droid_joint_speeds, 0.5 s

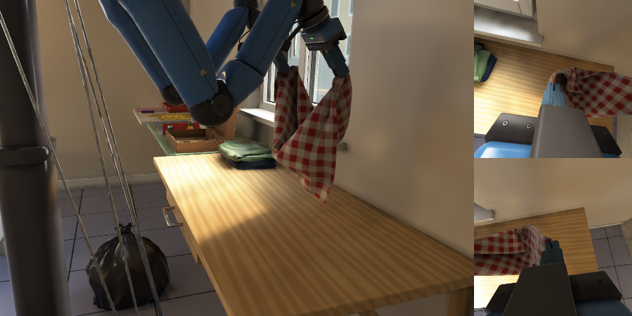R joints -9 24 123 -6 -111 6, 591 -152 1249, 59 0 -81, 0 -100 0, 2. L joints -9 25 122 -5 -111 6, 594 149 1249, 58 -2 -81, -1 -100 1, 2. Torso joints 836. Base. Camera 42 -926 1264, 34 91 -25, 94 -34 2

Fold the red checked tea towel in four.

[0.00, 0.00, 0.00, 0.00, 0.00, 0.00, 1.00, 0.00, 0.00, 0.00, 0.00, 0.00, 0.00, 1.00, 0.000, 0.000, 0.000, 0.000]
